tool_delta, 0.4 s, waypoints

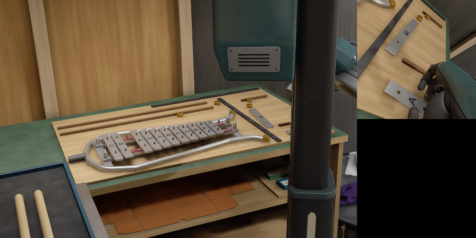R 372 668 1575, 1 100 0, -23 0 97, 18, tips 17 23 106, 17 70 107, 6 44 74, -10 40 66, -21 39 60. Base. Camera 692, -2 37 93, 100 5 0

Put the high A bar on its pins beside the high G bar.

R501499523500500501501t500500500i500499500m500500500l500500500 B500500500
